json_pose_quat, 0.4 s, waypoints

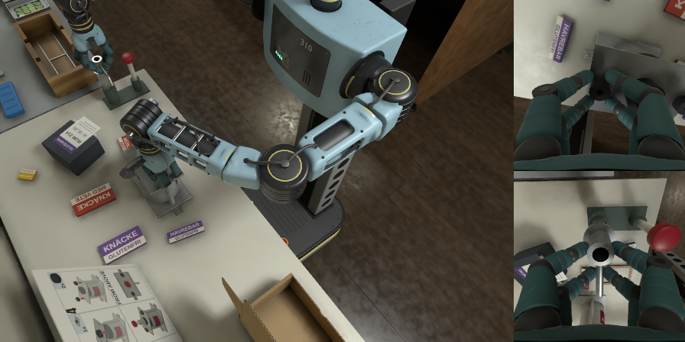R 474 -451 1030, 0 0 -100, -100 0 0, 22, tips 19 -18 129, 19 20 131, -19 11 130, -19 -10 131. L 504 -22 1012, 0 1 -100, 23 -97 -1, 13, tips 19 15 131, 19 -15 131, -19 -14 131, -19 15 131. Base. Camera 611 480 1839, -32 -39 -86, -81 59 3
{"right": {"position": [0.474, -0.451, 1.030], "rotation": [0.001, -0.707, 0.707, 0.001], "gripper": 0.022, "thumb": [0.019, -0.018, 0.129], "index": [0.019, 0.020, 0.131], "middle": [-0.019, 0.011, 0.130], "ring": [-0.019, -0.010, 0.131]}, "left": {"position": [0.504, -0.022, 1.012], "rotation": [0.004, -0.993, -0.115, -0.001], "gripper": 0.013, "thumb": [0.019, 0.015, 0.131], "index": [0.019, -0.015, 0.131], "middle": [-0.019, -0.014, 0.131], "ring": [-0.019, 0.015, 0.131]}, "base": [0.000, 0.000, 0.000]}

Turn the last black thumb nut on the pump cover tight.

{"right": {"position": [0.474, -0.451, 1.031], "gripper": 0.007, "thumb": [0.018, 0.001, 0.120], "index": [0.019, -0.013, 0.112], "middle": [-0.019, -0.021, 0.109], "ring": [-0.019, 0.021, 0.110]}, "left": {"position": [0.503, -0.022, 1.012], "rotation": [0.002, -0.994, -0.113, -0.002], "gripper": 0.003, "thumb": [0.019, 0.010, 0.131], "index": [0.019, -0.010, 0.131], "middle": [-0.019, -0.008, 0.131], "ring": [-0.019, 0.010, 0.131]}}
